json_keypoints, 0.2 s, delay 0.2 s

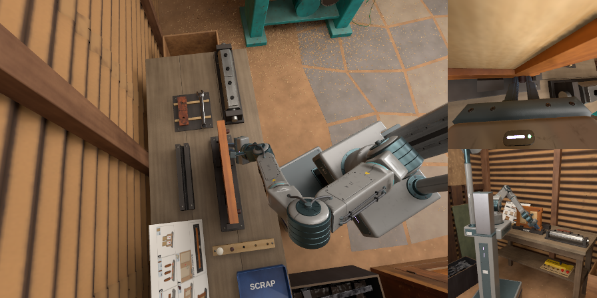R 437 -354 66, 34 -59 -74, -32 -81 50, 16. Base. Camera 602 -89 1072, -14 -26 -96, -88 47 0
{"arm": {"points": [396.4, -283.8, 154.0, 442.8, -339.8, 56.9, 431.4, -368.5, 74.5]}, "base": [0.0, 0.0, 0.000]}

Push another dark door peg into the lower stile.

{"arm": {"points": [396.6, -283.6, 153.5, 446.0, -334.4, 53.6, 430.2, -373.9, 77.8]}}
